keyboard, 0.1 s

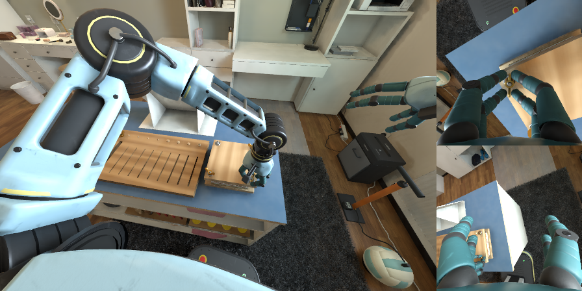R 415 238 319, -11 82 57, 87 35 -33, 112, tips 19 -66 131, 19 66 131, -19 66 131, -19 -66 131. L 118 458 241, 0 100 0, -81 0 59, 5, tips 19 10 131, 19 -11 131, -19 -11 131, -19 11 131. Base. Head 17 50. Camera 1330, 0 76 65, 100 0 0

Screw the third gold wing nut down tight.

L> x5 thumb 0 2 0 index 0 1 0 middle 0 1 0 ring 0 -1 0
